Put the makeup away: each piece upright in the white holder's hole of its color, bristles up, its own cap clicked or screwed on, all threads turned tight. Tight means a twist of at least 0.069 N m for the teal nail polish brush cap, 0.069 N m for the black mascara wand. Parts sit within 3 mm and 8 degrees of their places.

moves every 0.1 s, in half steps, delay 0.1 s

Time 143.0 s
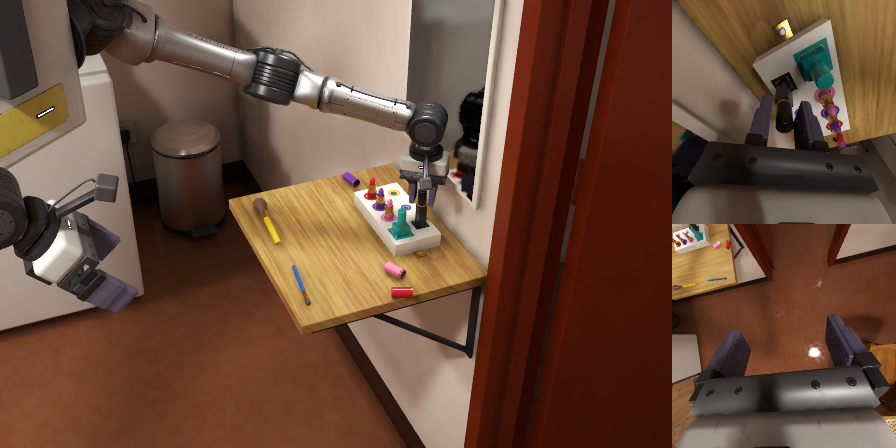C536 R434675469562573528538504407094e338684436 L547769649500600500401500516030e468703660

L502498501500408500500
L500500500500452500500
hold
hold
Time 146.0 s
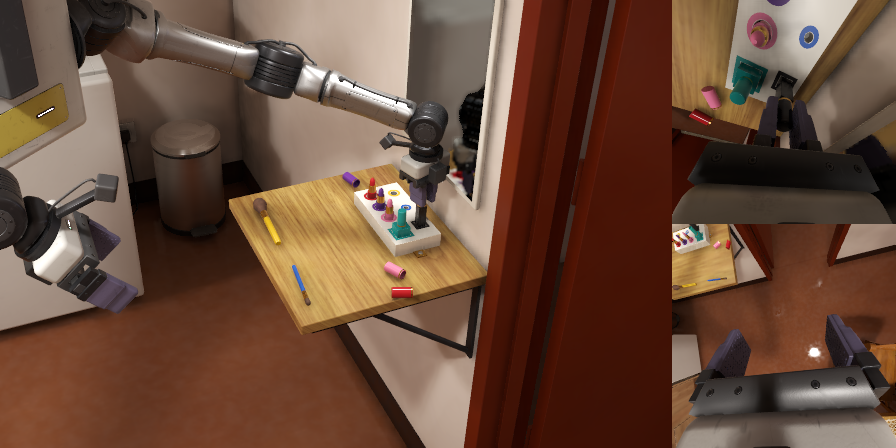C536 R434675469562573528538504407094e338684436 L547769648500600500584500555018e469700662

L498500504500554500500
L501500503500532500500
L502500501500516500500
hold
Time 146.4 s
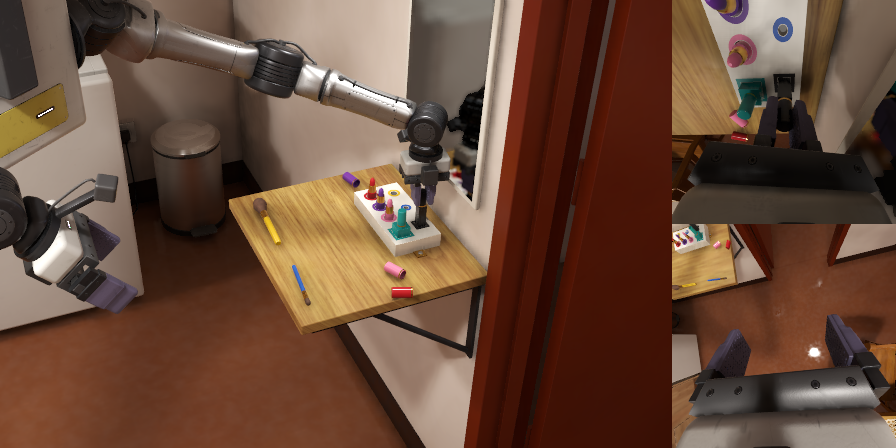C536 R434675469562573528538504407094e338684436 L546769649500600500599500517018e469699662

hold
L502500501500502500516
hold
hold
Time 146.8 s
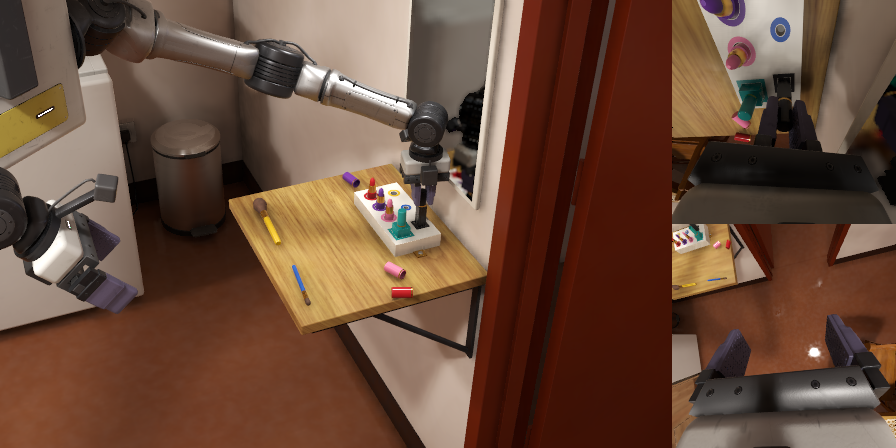C536 R434675469562573528538504407094e338684436 L547769648500600500599500514018e470699662

hold
hold
hold
L498498499
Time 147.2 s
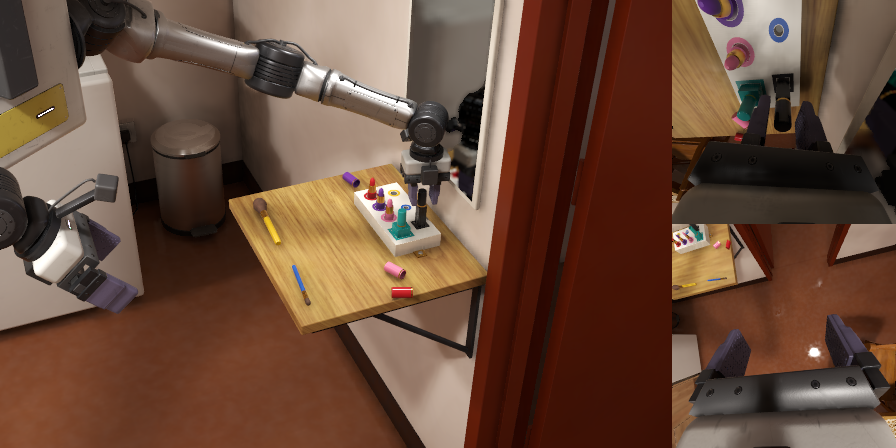C536 R434675469562573528538504407094e338684436 L547769649500600500599500514034e470699661

L500484500
L498464499501496498500
L493438492494484494500e486470556
L483424482488470489500
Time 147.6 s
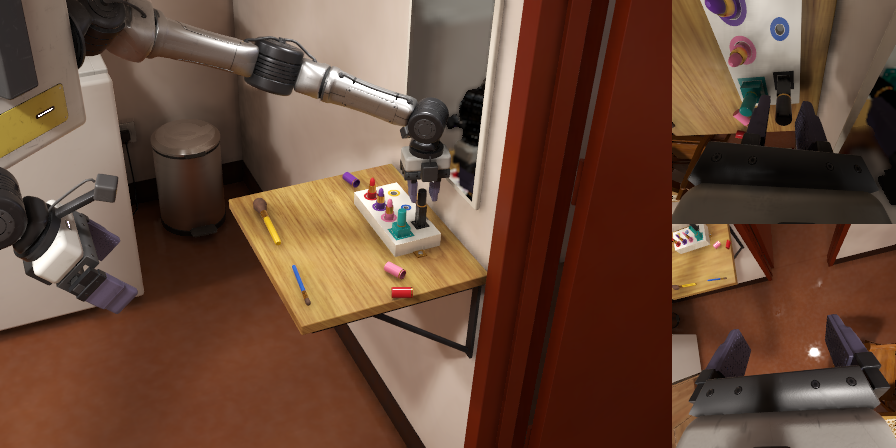C536 R434675469562573528538504407094e338684436 L547766648500600500599500515034e469698664

L466450461481452485500
L449492439474440484500
L438534426469438486500
L439556427470446488500
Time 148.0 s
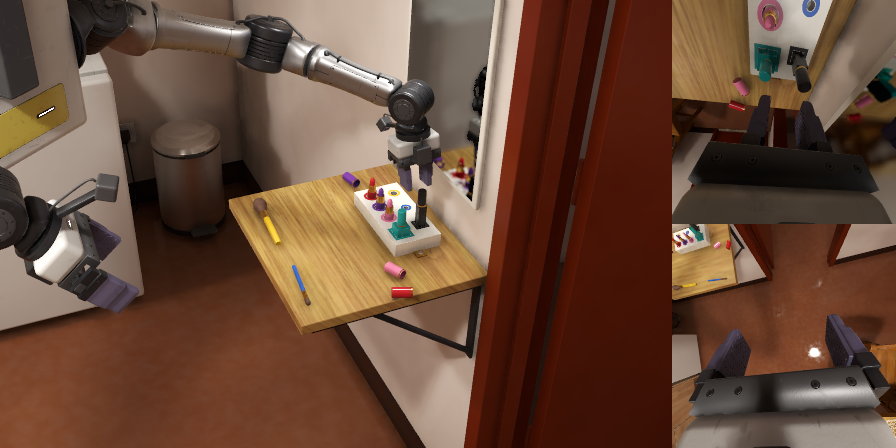C536 R434675469562573528538504408094e338684436 L540756641512599490589494545034e462694679

L445572430473456490500
L452580433479466493500
L464578444488482498500
L478568456
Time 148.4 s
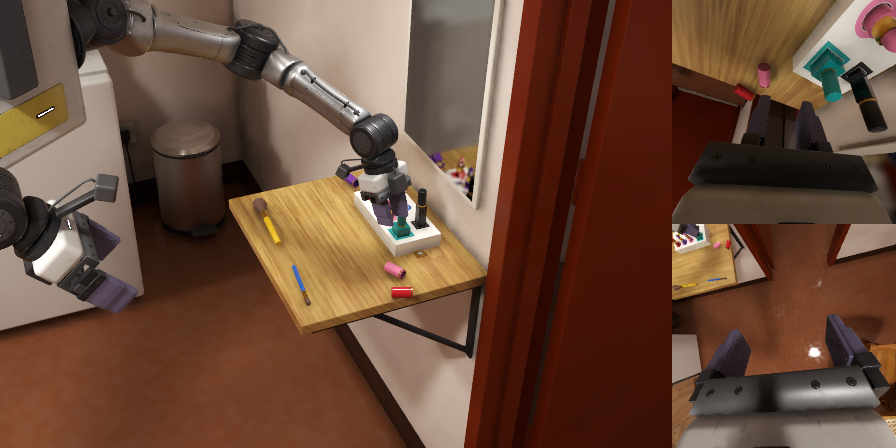C536 R434675469562573528538504407094e338684436 L529770626525594478569498572034e455701683

L495550472
L502534483500500500500
L506518494
L504508497
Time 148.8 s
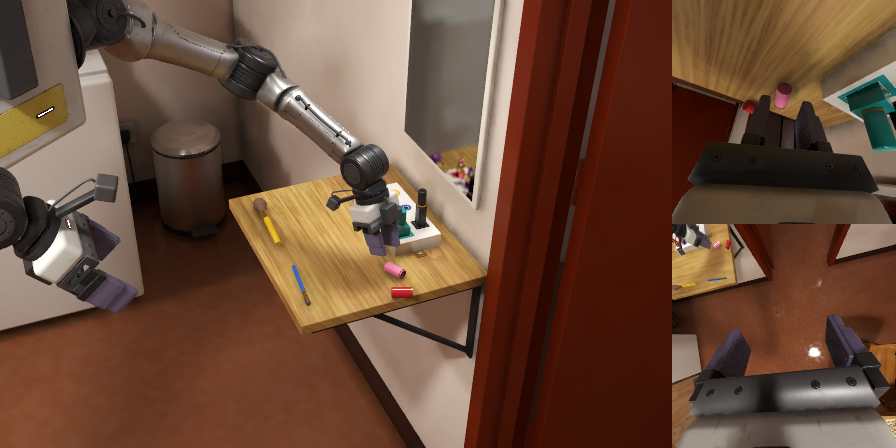C536 R434675469562573528538504407094e338684436 L526781620525594477568500574034e454708677

hold
hold
hold
L505508496
L509518491
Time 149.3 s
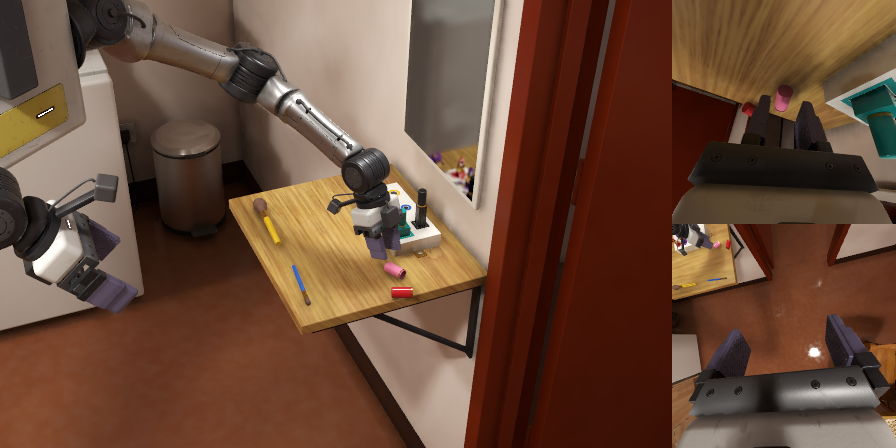C536 R434675469562573528538504407094e338684436 L527782619525594477568500574034e455709676

L516532483
L518538483
L517534484
L512522490
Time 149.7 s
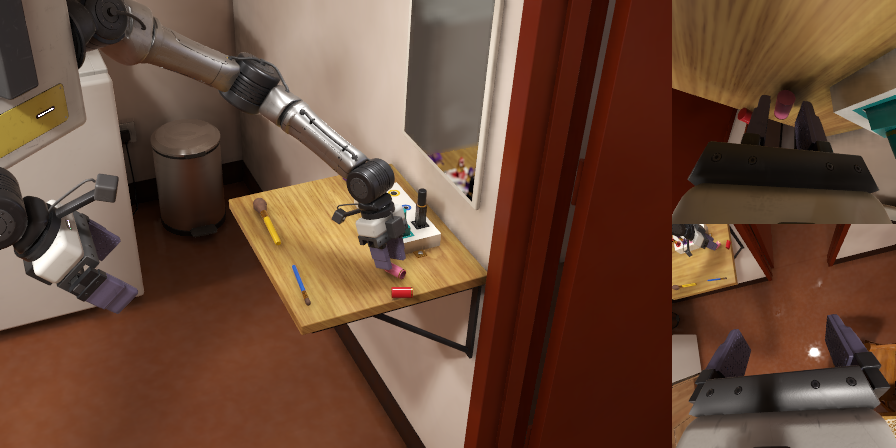C536 R434675469562573528538504407094e338684436 L530788617525594477568500574034e456713670

L505510496
hold
hold
L500500500500498500479
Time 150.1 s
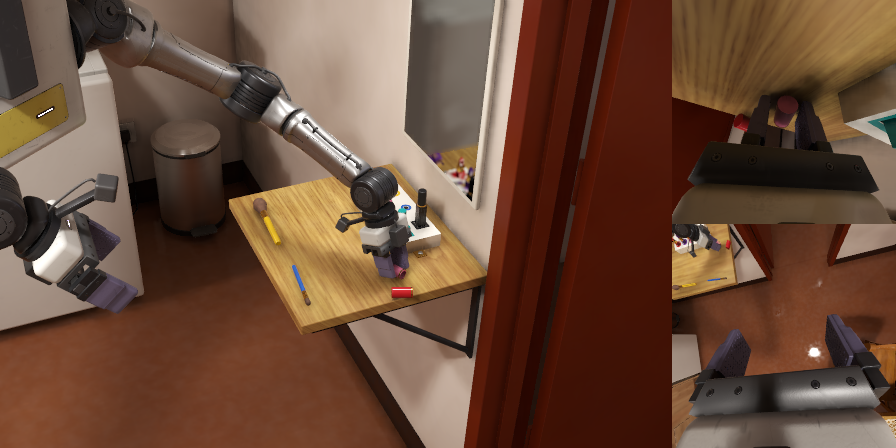C536 R434675469562573528538504407094e338684436 L531791615525594477568500574034e457715666

hold
L500500500500500500500
hold
hold
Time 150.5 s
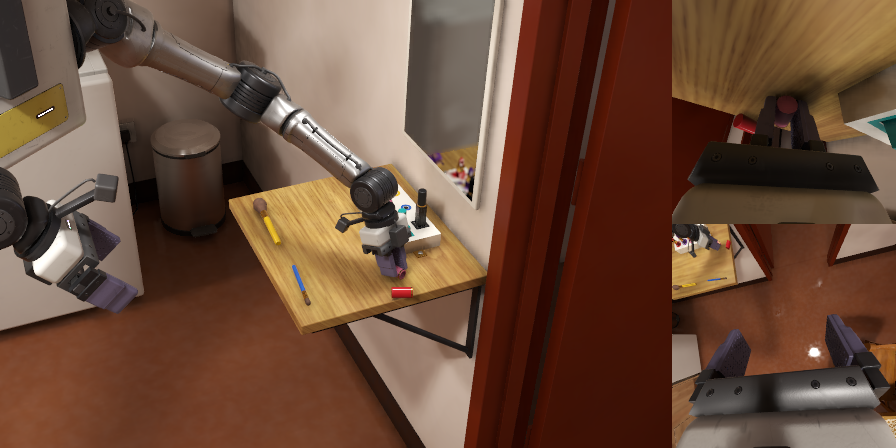C536 R434675469562573528538504407094e338684436 L531791615525594477567500574022e456715666

hold
L500490500
L500474500
L502450505508508493500
L503426515523522483500
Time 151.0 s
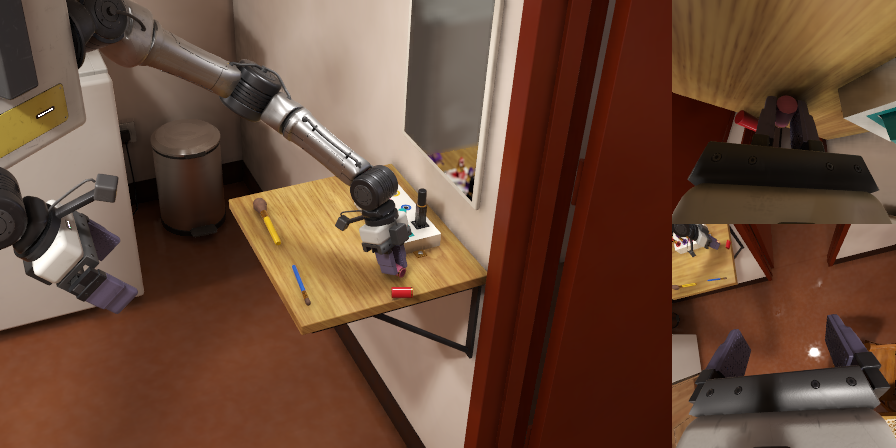C536 R434675469562573528538504407094e338684436 L531789615525594477567500574021e457714667

L504414527537536477500
L502414539548546474500
L500424550555550473500
L498436555561550476500
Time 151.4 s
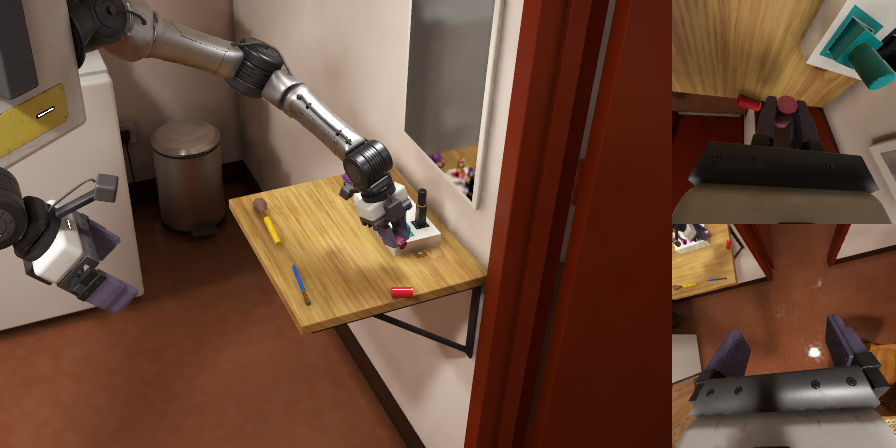C536 R434675469562573528538504407094e338684436 L532772620536593493580473553021e458704677

L499446556563548479500
L500452559567548481500
L499460561569546485500
L498468563572542489500
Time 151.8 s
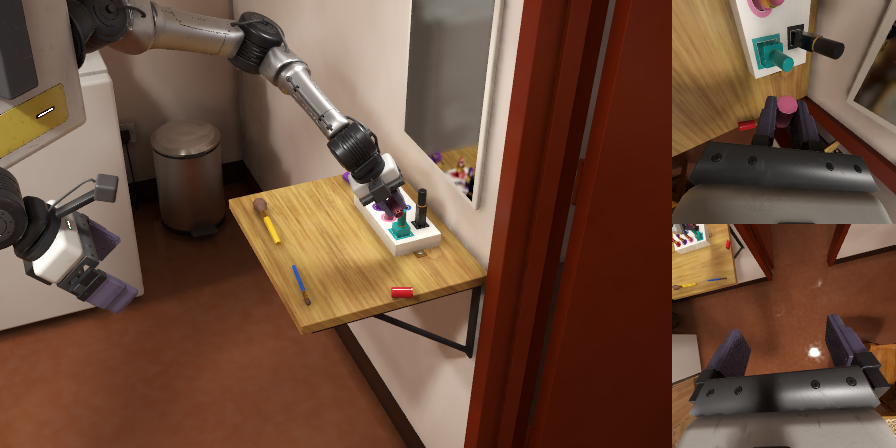C536 R434675469562573528538504407094e338684436 L531761630550585514585448511021e458694684

L499476561576540493500
L497484560577538496500
L498496555578534499500
L498510555580530502500
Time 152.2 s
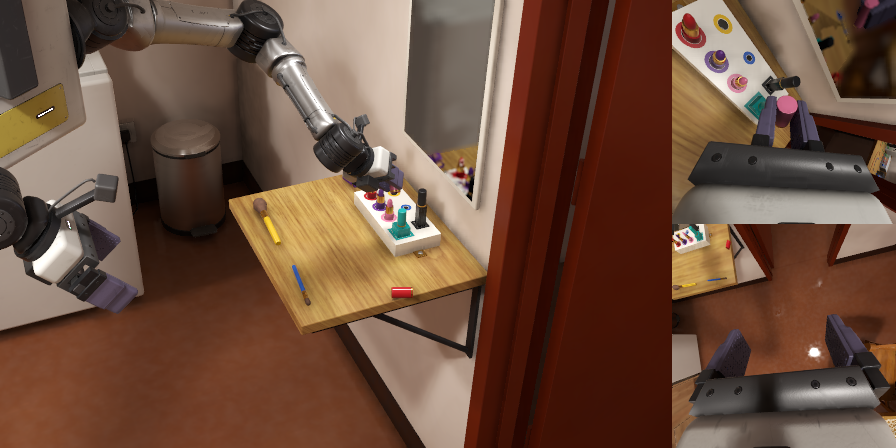C536 R434675469562573528538504407094e338684436 L531754645566564540574454451021e457690687

L497526544575524504500
L497542530563516504500
L498546517544510503500e506534472
L499540506524506502500e506524476
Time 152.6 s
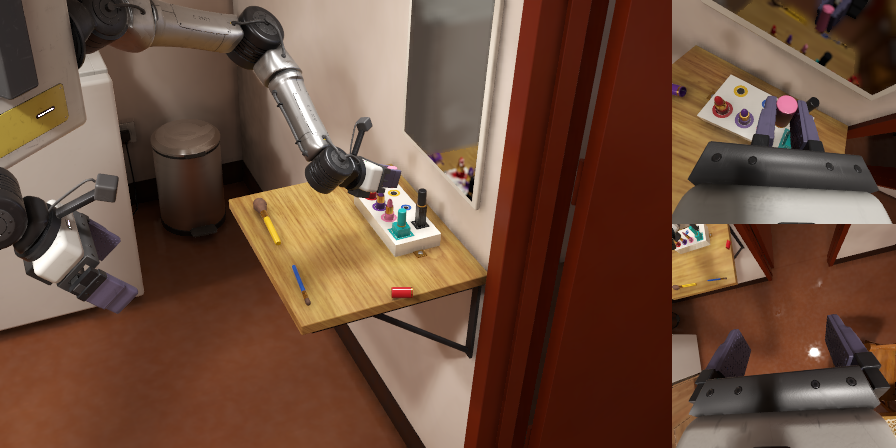C536 R434675469562573528538504407094e338684436 L531759654573540555563491423021e458695684

L501526503509502500500
L500514500
L500506500
hold
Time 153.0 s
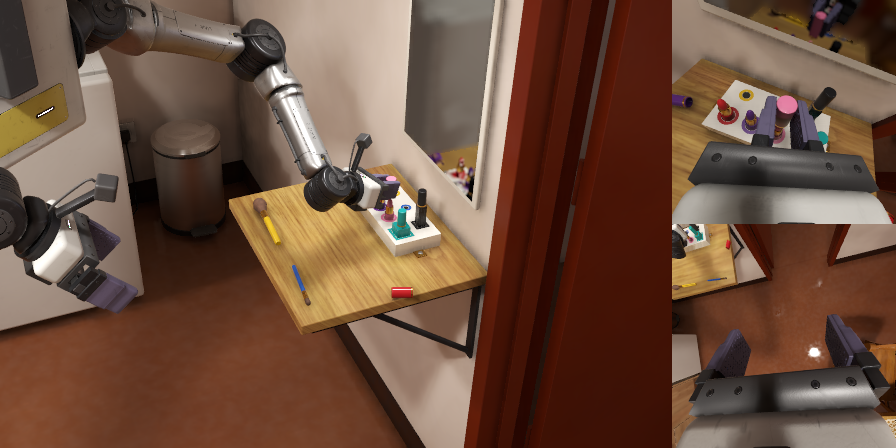C536 R434675469562573528538504407094e338684436 L531765655574534558561500421021e458698680

hold
hold
L500506500
L500512500501500503500
L500520500
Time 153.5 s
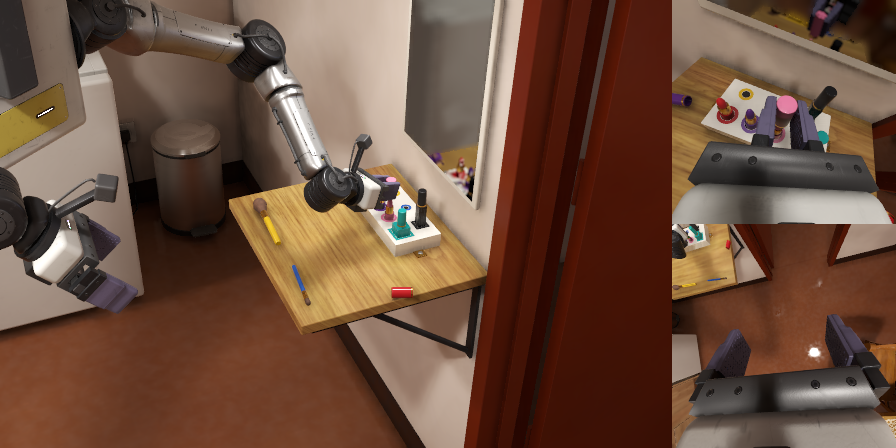C536 R434675469562573528538504407094e338684436 L531766655574534557561499421021e458699680

L500526500
L499530502
L498528499
L498520499
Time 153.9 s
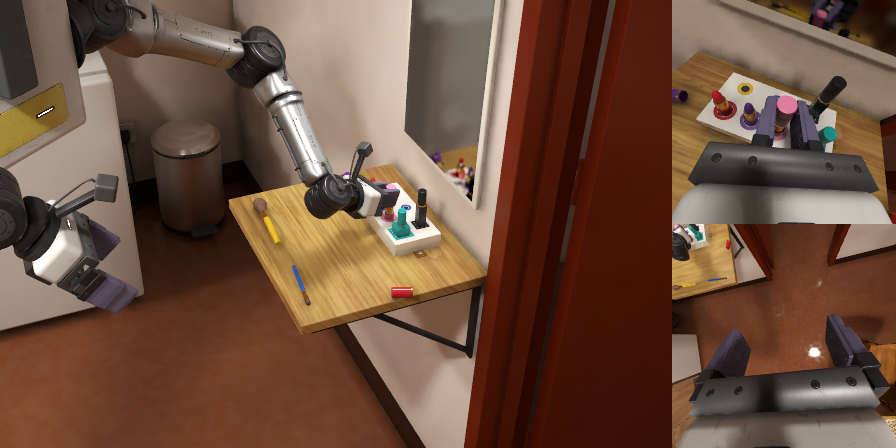C536 R434675469562573528538504407094e338684436 L531771655574535558561501421021e458702678

L500510500
L502504501
hold
hold
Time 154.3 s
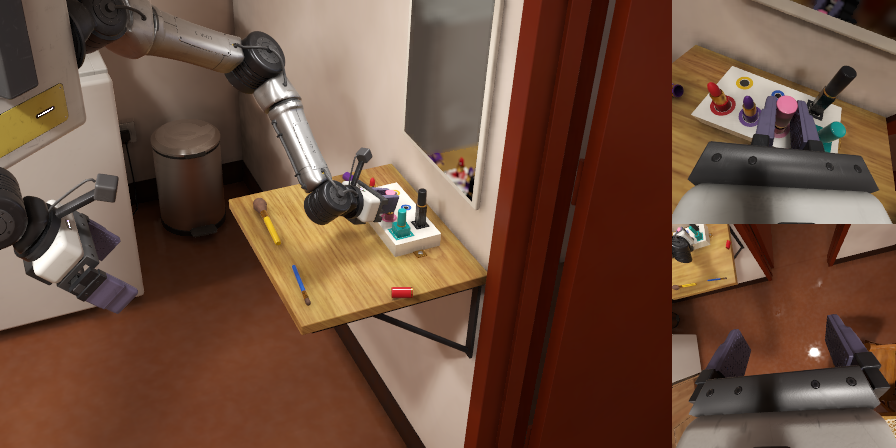C536 R434675469562573528538504407094e338684436 L530773655574535558561501421021e458704677

hold
L500512500
L500524500
L498530499
L498528499
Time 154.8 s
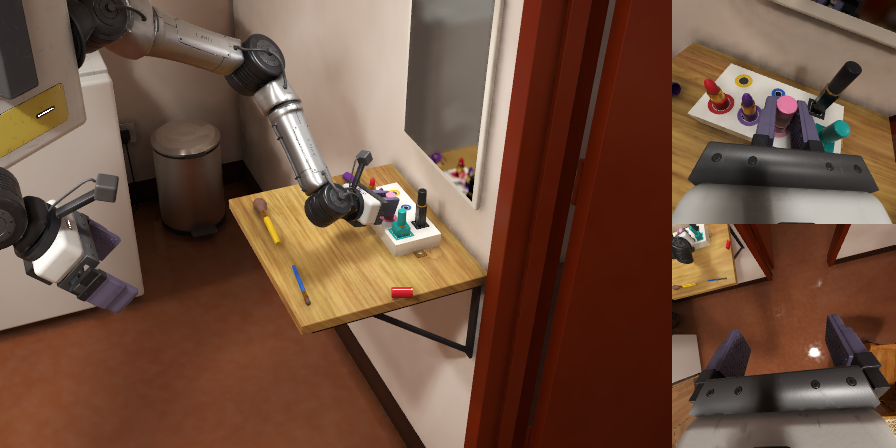C536 R434675469562573528538504407094e338684436 L531776655574535558561500421021e458705676

L498530499
L498528499
hold
L498526499
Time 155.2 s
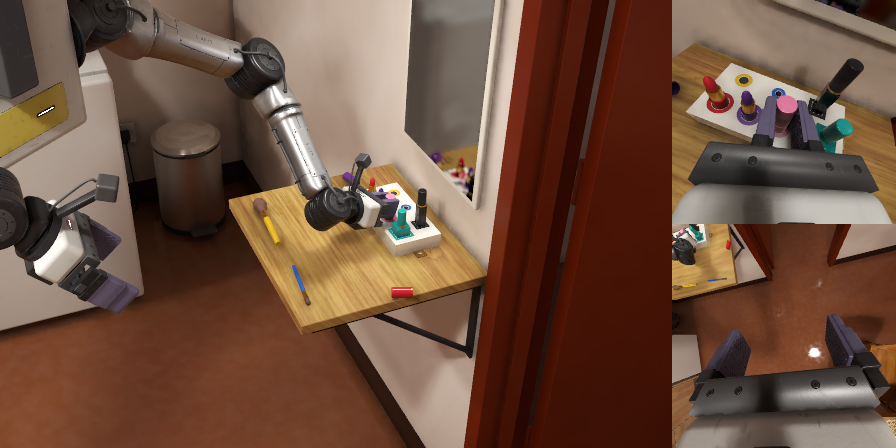C536 R434675469562573528538504407094e338684436 L531776655574532559562500422021e458706674

L498514499
L498500499
L498490499
L498480499
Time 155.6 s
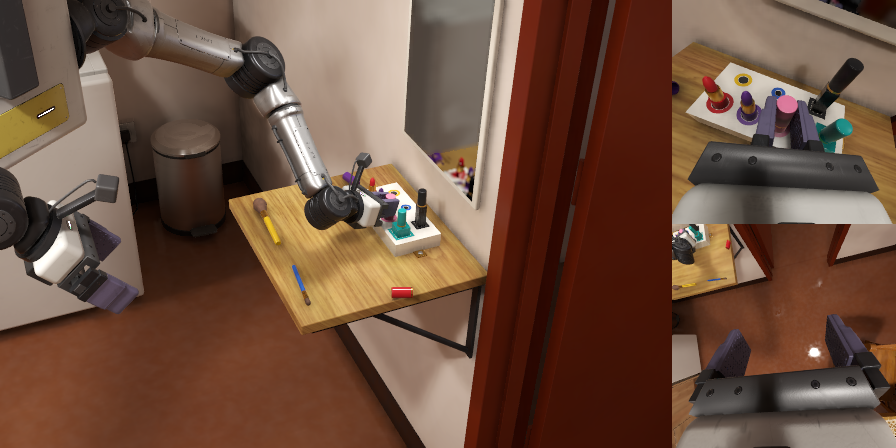C536 R434675469562573528538504407094e338684436 L531776655574534558561501421021e458706675

L500478500
L501486498
L500494500
L500496500
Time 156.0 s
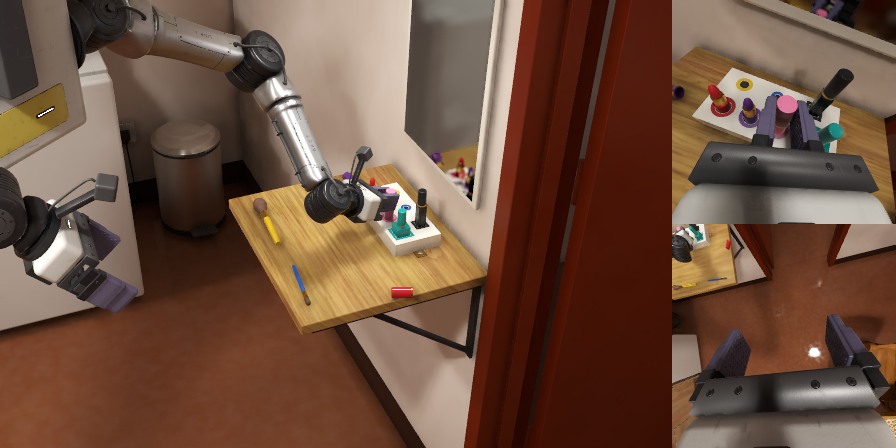C536 R434675469562573528538504407094e338684436 L531772655574535558561501421021e458703677

hold
hold
hold
L500512500501500498500
L500520500
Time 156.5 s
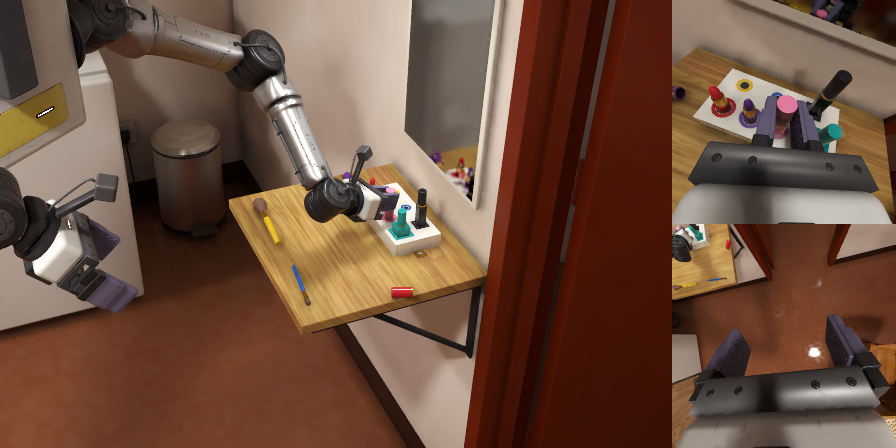C536 R434675469562573528538504407094e338684436 L531772655574535558561501421021e458703678

L500522500
L500518500
hold
hold
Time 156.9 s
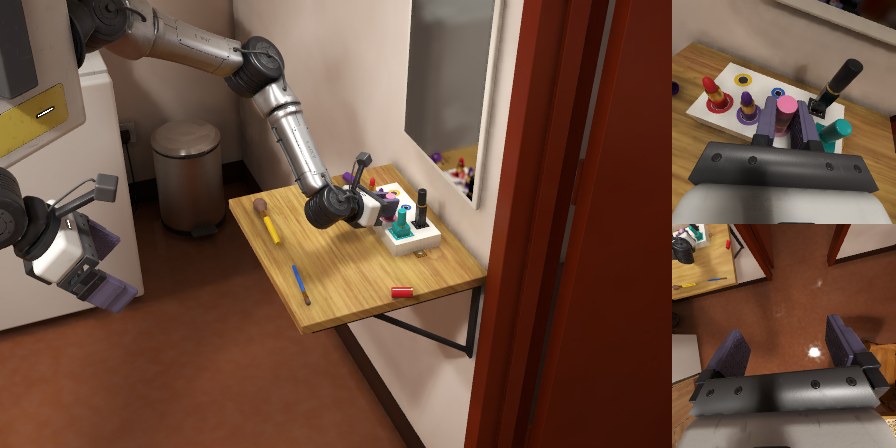C536 R434675469562573528538504407094e338684436 L531776655574534558561500421021e458705675

hold
L499502502500500500500
L499502502500500500513
hold
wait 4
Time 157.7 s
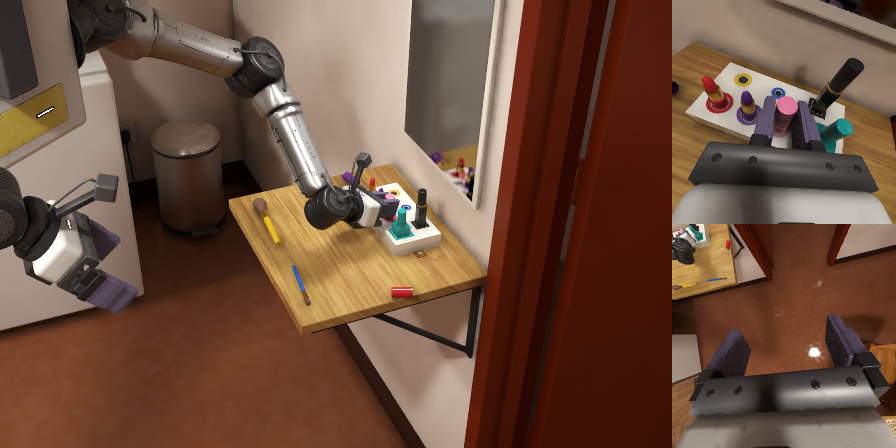C536 R434675469562573528538504407094e338684436 L531776656574534558561500421028e458706675

L501498498
L501484498
L500464500498500499500
L498436508487496500500
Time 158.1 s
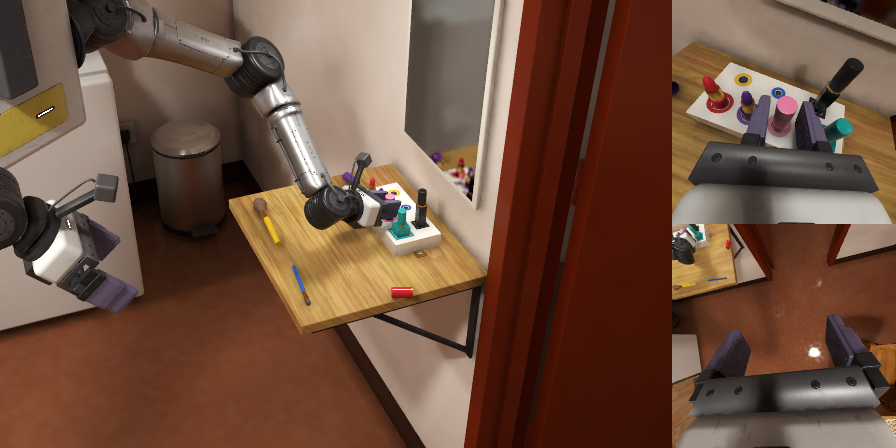C536 R434675469562573528538504407094e338684436 L531775655574534558561500421034e458705676

L494416515472492501500
L487408532458486502500
L482416547446482503500
L474430561441476505500
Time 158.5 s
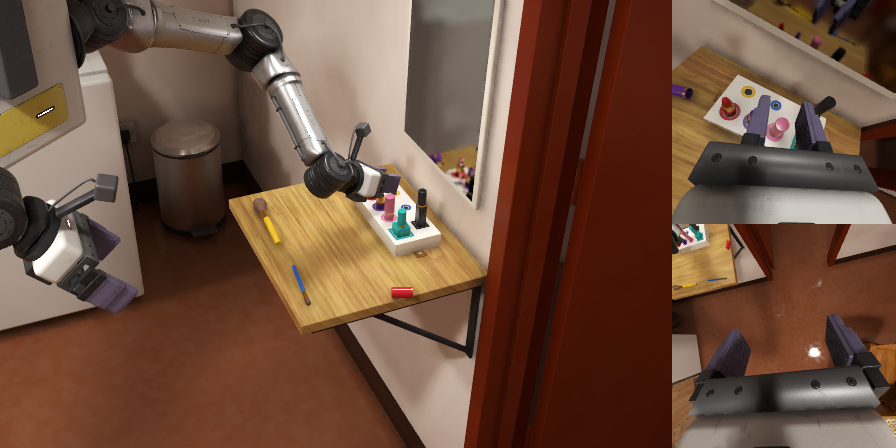C536 R434675469562573528538504407094e338684436 L530762657572542555564490424034e456692687

L468444569438472505500
L465462574437466507500
L465478579438462510500
L463498578439460513500
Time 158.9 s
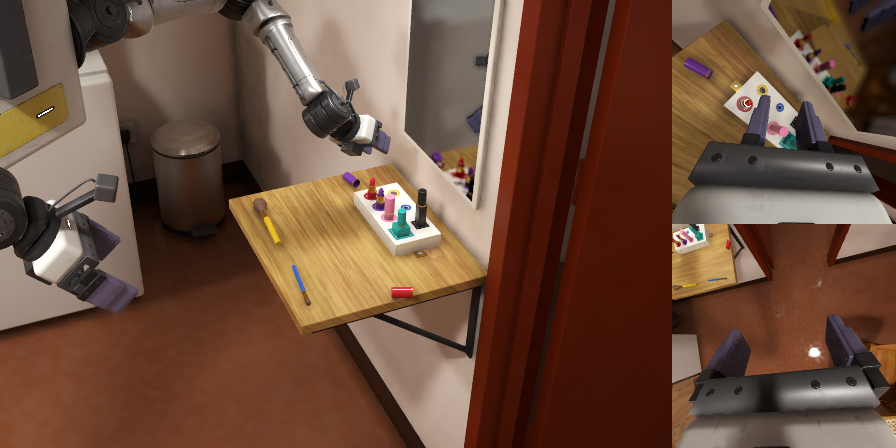C536 R434675469562573528538504407094e338684436 L523748672559568543579462451034e449670701

L463512578442456514500
L463530578445454518500
L465542574448454520500
L467556566453454520500
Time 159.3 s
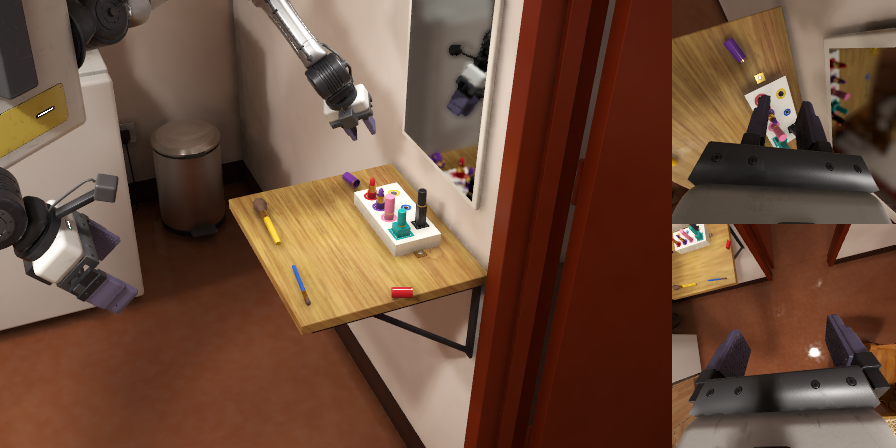C536 R434675469562573528538504407094e338684436 L515750688540588525591459496034e443655706

L471566559456454522500
L474580549462454525500
L478588541466456525500
L485588524472462523500
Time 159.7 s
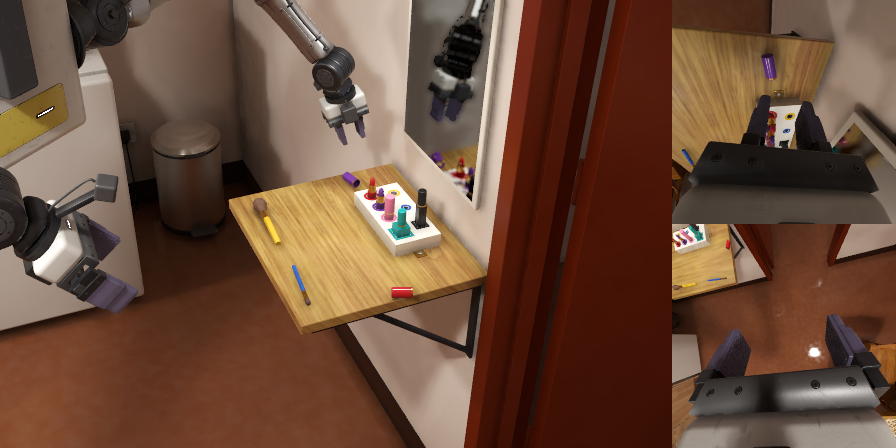C536 R434675469562573528538504407094e338684436 L510761700523597508592475532034e444659705

L493578510479470518500
L500556500486480513500
L502536496494488508500
L502520496
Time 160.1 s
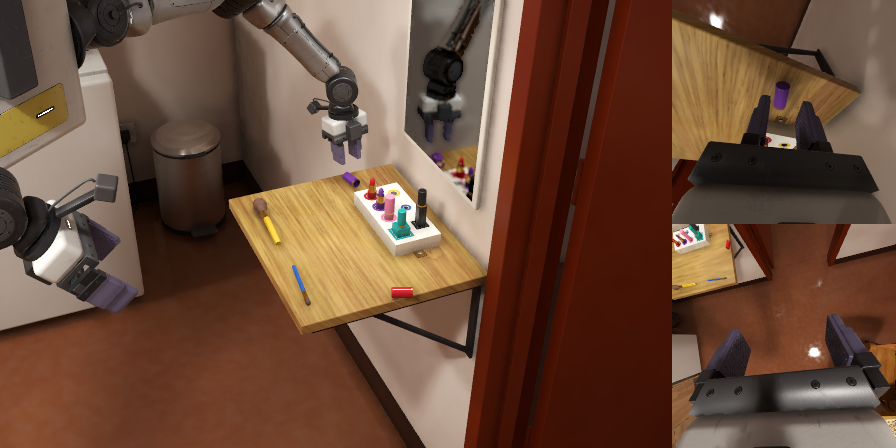C536 R434675469562573528538504407094e338684436 L507779704507599493582498558034e447675701

L502510496
hold
hold
L500500500
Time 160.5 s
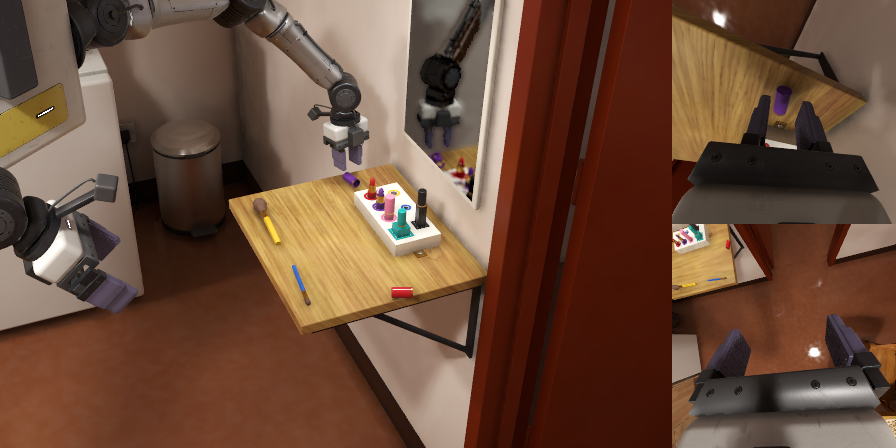C536 R434675469562573528538504407094e338684436 L508782704506599492580500559034e448678700

hold
L500502500
L502510496
L504520493
L507534488498500499500e512528482
L508542486
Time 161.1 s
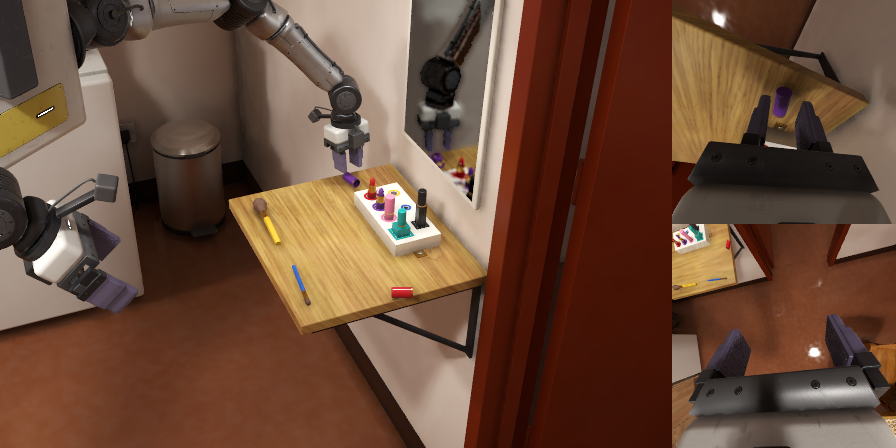C536 R434675469562573528538504407094e338684436 L508783704506600492580500559034e448680699

L508538489
L504528493
hold
L503504499
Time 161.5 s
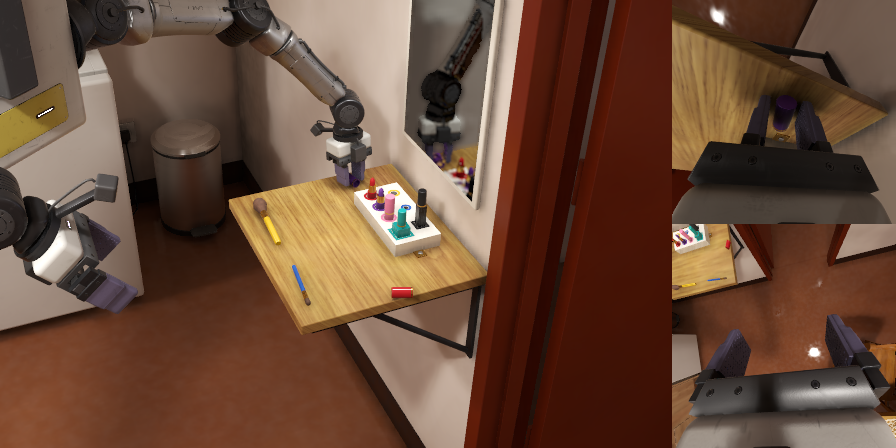C536 R434675469562573528538504407094e338684436 L509792701506599491580500559034e451687695

hold
hold
L498500499500500500479
hold
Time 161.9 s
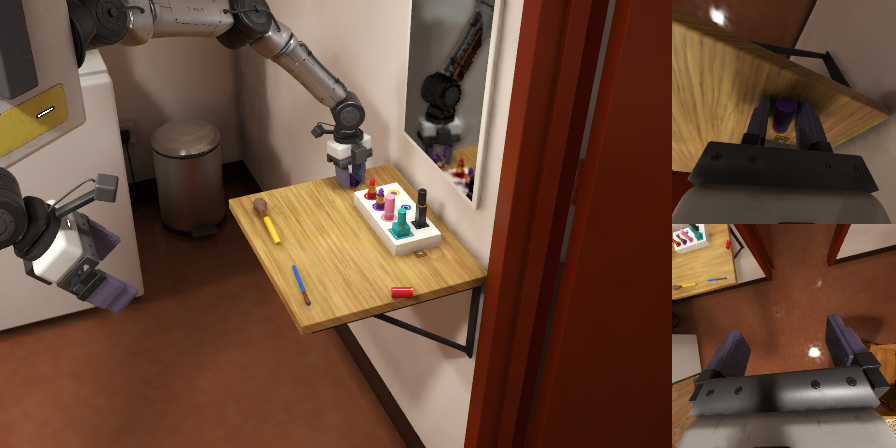C536 R434675469562573528538504407094e338684436 L510792701506599491580500559034e451688694

hold
hold
hold
hold
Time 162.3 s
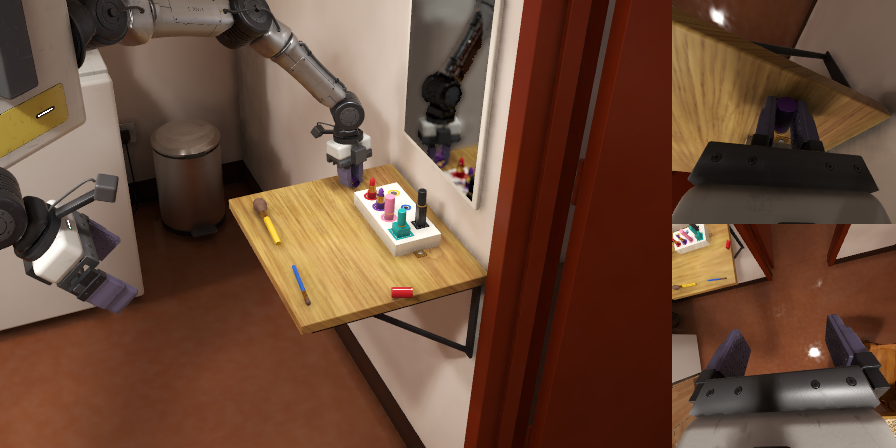C536 R434675469562573528538504407094e338684436 L510792701506599491580500559021e451687695

L502498501
L502484501
L502464501501502498500
L505434498507514490500
L508410493514528478500
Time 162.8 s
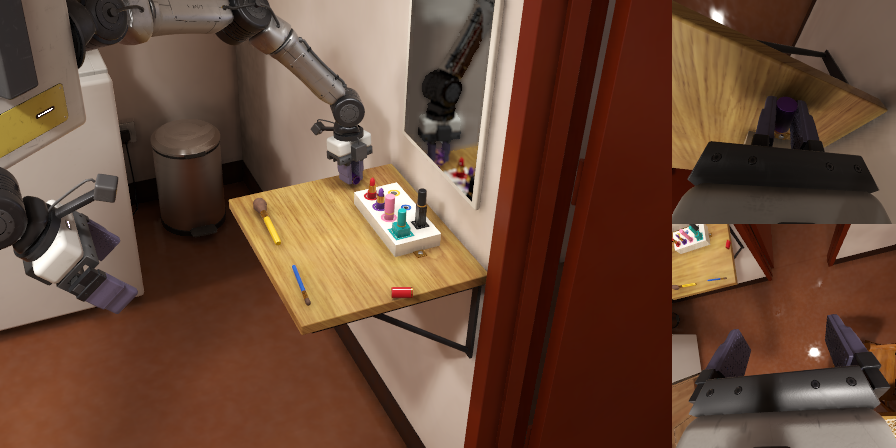C536 R434675469562573528538504407094e338684436 L510789701507599492581499559021e450684696

L512398482521540468500
L514400474527546467500
L518412467529546468500
L519422465530542469500
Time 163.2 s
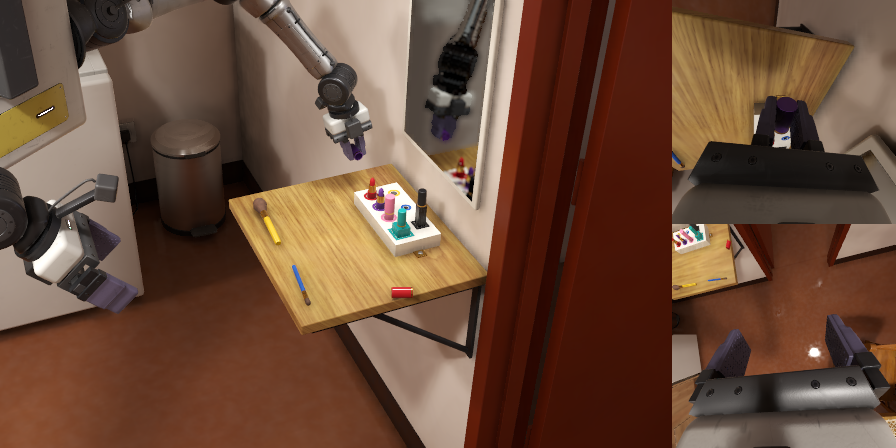C536 R434675469562573528538504407094e338684436 L512769698525597502590475535021e445664704

L519432465534542471500
L521438461538542471500
L523444460546544470500
L526452455553544469500
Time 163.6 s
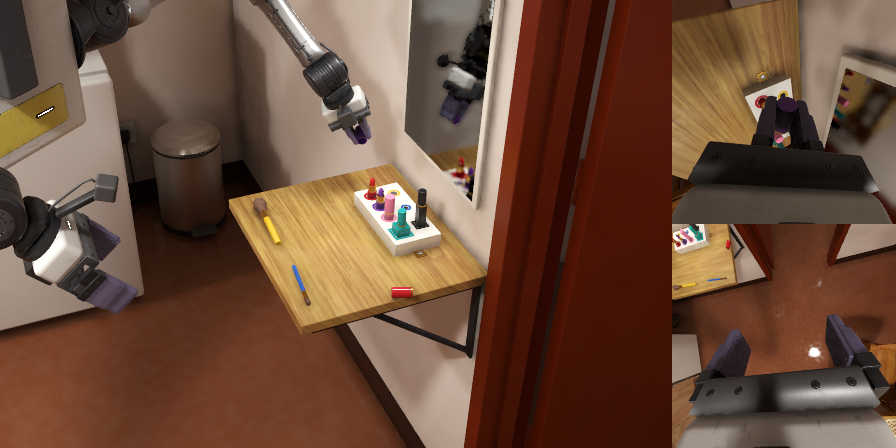C536 R434675469562573528538504407094e338684436 L516754690548587514588452498021e442655707

L526460451560544469500
L526474448564542469500
L525490450568540471500
L525508450571534472500
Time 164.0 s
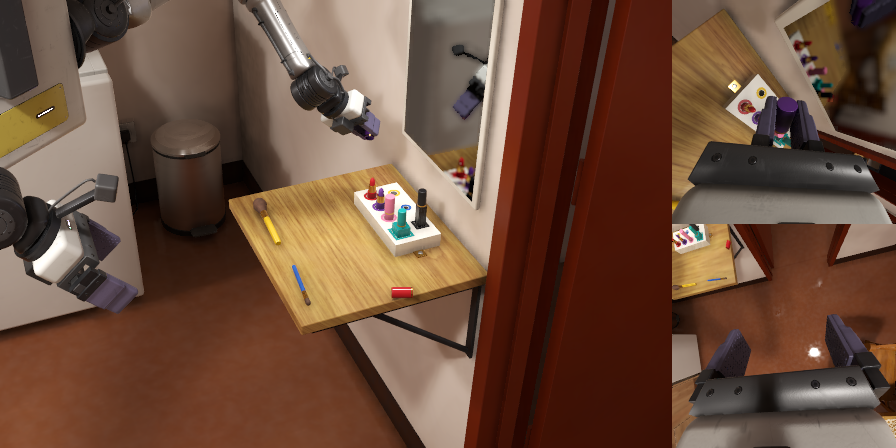C536 R434675469562573528538504407094e338684436 L521745680571565527568446451021e443658706

L522524451573528473500
L517544455574522476500
L515560460570518479500e530606448
L511566472561512483500e528596444
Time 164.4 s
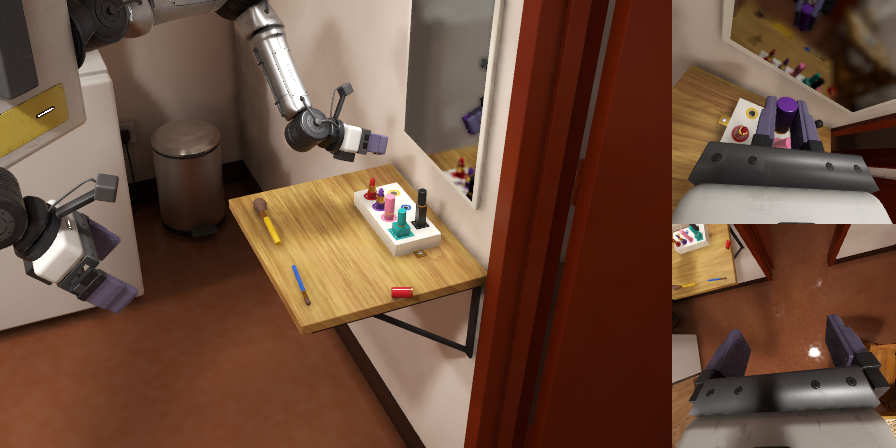C536 R434675469562573528538504407094e338684436 L525748671586538535548466419021e450676699

L508562481548506487500
L504548493529502493500
L499536497514502496500
L500520500
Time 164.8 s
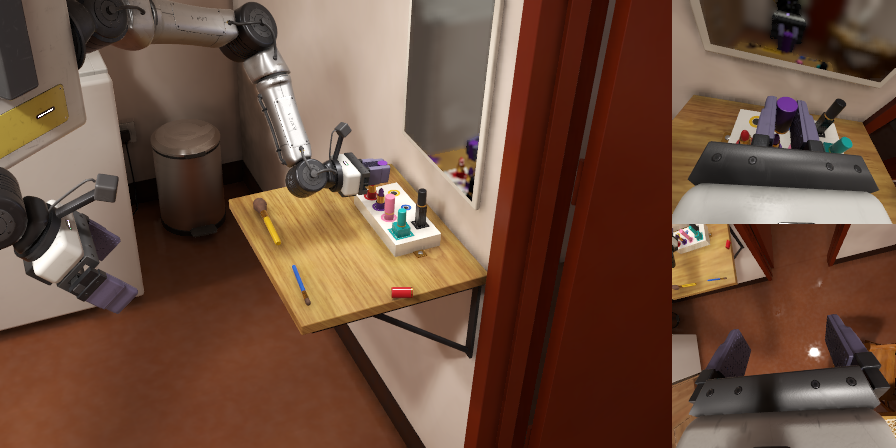C536 R434675469562573528538504407094e338684436 L527762666591512539539498408021e454693689

L500510500
hold
hold
hold
L502506501499500502500
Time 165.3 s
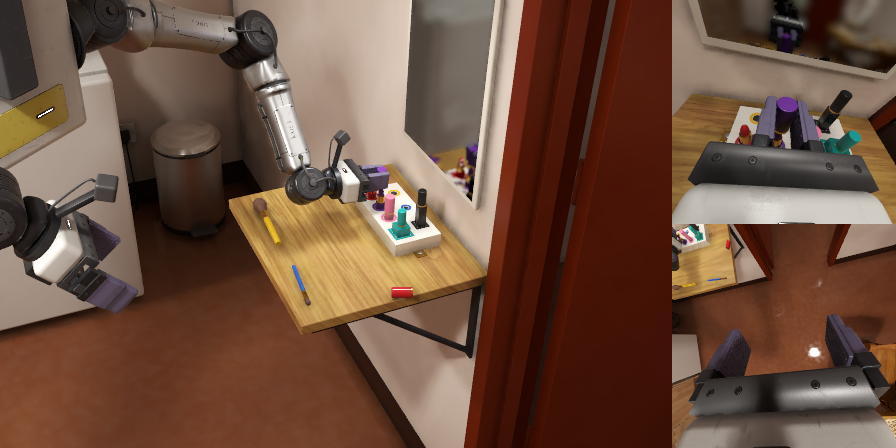C536 R434675469562573528538504407094e338684436 L527765666592510538539500408021e454696688

L502512501498500504500
L500522500
L500528500
L500530500
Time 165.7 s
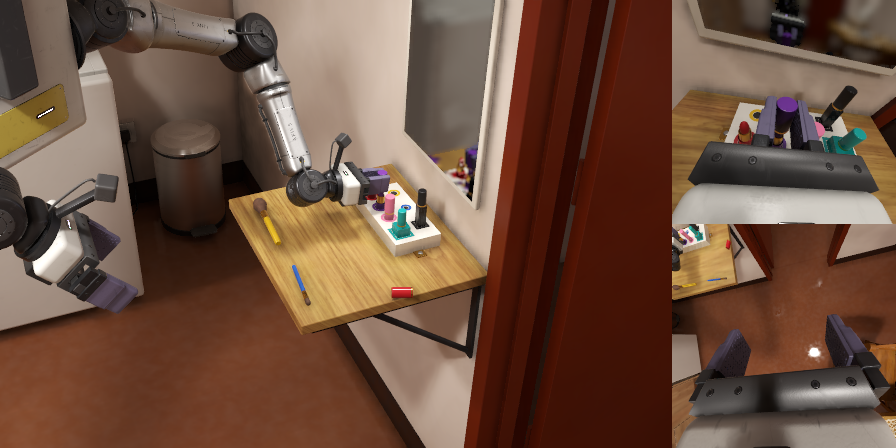C536 R434675469562573528538504407094e338684436 L528767666592512538539500408021e454697687

L498526499
L500520500
L500514500
L500506500
